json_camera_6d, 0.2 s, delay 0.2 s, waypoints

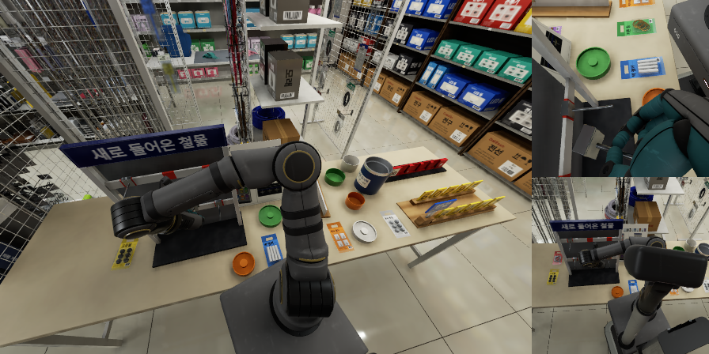R -221 108 556, -36 -5 93, 79 51 33, 0, tips 15 31 91, 16 43 92, 6 38 54. Base. Camera 764, 0 -68 -73
{"arm": {"position": [-0.221, 0.108, 0.556], "rotation": [0.496, -0.856, 0.143, 0.790, 0.514, 0.334], "gripper": 0.000, "thumb": [0.015, 0.031, 0.091], "index": [0.016, 0.043, 0.092], "middle": [0.006, 0.038, 0.054]}, "base": [0.000, 0.000, 0.000]}

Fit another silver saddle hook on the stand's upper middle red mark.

{"arm": {"position": [-0.260, 0.053, 0.496], "rotation": [0.228, -0.957, 0.179, 0.818, 0.288, 0.497], "gripper": 0.000, "thumb": [0.015, 0.034, 0.088], "index": [0.016, 0.040, 0.089], "middle": [0.006, 0.037, 0.055]}, "base": [0.000, 0.001, 0.000]}
